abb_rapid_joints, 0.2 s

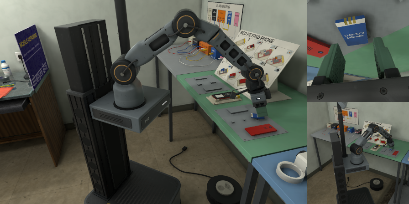R joints -23 48 85 -9 27 -162, 613 217 42, 35 7 -94, -20 98 0, 45. Torso joints 523. Base. Camera 617 -696 540, -46 75 -48, 87 50 -6
MoveAbsJ [-22.7,48.0,84.5,-8.8,27.4,-161.8], vmax, fine, tool0;
g_MoveTo 45.4;
Set_torso [523.3];
Set_base [0.0,0.0,0.0];

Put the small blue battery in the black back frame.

MoveAbsJ [-22.6,48.6,84.6,-9.0,26.7,-161.7], vmax, fine, tool0;
